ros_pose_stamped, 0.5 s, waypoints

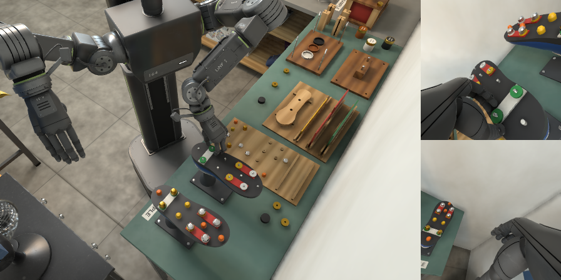R 434 -368 476, 0 0 -100, 100 0 0, 81, tips 13 -10 103, 18 89 104, 3 90 105, -11 90 102, -24 88 86. L 459 -26 194, 0 1 -100, -98 -21 0, 28, tips 12 -19 105, 20 -60 105, 5 -61 105, -8 -33 54, -18 -33 49. Base. Camera 891 -315 1015, -47 30 -83, 52 85 2
right_pose: {position: {x: 0.4336, y: -0.3683, z: 0.4760}, orientation: {x: -0.707, y: -0.707, z: 0.000, w: 0.001}}
right_gripper: {position: 0.0806}
right_thumb: {thumb_x: 0.0125, thumb_y: -0.0104, thumb_z: 0.1033}
right_index: {index_x: 0.0178, index_y: 0.0890, index_z: 0.1043}
right_middle: {middle_x: 0.0033, middle_y: 0.0896, middle_z: 0.1053}
right_ring: {ring_x: -0.0106, ring_y: 0.0899, ring_z: 0.1022}
right_little: {little_x: -0.0237, little_y: 0.0878, little_z: 0.0858}
left_pose: {position: {x: 0.4590, y: -0.0259, z: 0.1939}, orientation: {x: -0.778, y: 0.629, z: 0.002, w: 0.002}}
left_gripper: {position: 0.0284}
left_thumb: {thumb_x: 0.0120, thumb_y: -0.0191, thumb_z: 0.1048}
left_index: {index_x: 0.0200, index_y: -0.0595, index_z: 0.1054}
left_middle: {middle_x: 0.0053, middle_y: -0.0608, middle_z: 0.1054}
left_ring: {ring_x: -0.0080, ring_y: -0.0333, ring_z: 0.0545}
left_little: {little_x: -0.0184, little_y: -0.0333, little_z: 0.0489}
base: {forward: 0.0000, left: 0.0000, turn_left: 0.000}

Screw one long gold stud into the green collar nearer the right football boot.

right_pose: {position: {x: 0.4336, y: -0.3683, z: 0.4760}, orientation: {x: -0.707, y: -0.707, z: 0.000, w: 0.002}}
left_pose: {position: {x: 0.4588, y: -0.0264, z: 0.2170}, orientation: {x: -0.777, y: 0.629, z: 0.003, w: 0.002}}
left_gripper: {position: 0.0286}
left_thumb: {thumb_x: 0.0121, thumb_y: -0.0188, thumb_z: 0.1048}
left_index: {index_x: 0.0200, index_y: -0.0589, index_z: 0.1053}
left_middle: {middle_x: 0.0053, middle_y: -0.0602, middle_z: 0.1055}
left_ring: {ring_x: -0.0080, ring_y: -0.0333, ring_z: 0.0551}
left_little: {little_x: -0.0179, little_y: -0.0329, little_z: 0.0492}
base: {forward: -0.0002, left: 0.0002, turn_left: 0.000}
